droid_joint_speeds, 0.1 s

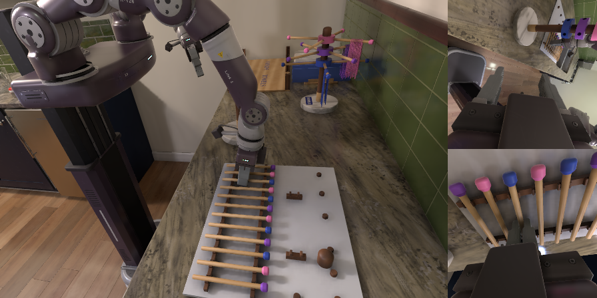R joints 3 67 22 67 0 34 0, 465 -207 28, -19 1 -98, -6 -100 0, 8. L joints 63 30 37 118 60 47 -108, 258 266 203, 37 -67 -64, 12 -65 75, 66. Torso joints 941. Base. Camera 537 -739 508, -18 80 -57, 98 14 -11

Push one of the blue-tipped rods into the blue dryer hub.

[0.00, -0.27, 0.03, 0.20, 0.02, 0.04, 0.07, 1.00, 0.01, 0.00, 0.00, 0.00, 0.00, 0.00, 0.00, 0.30, 0.001, 0.000, 0.000, 0.00]
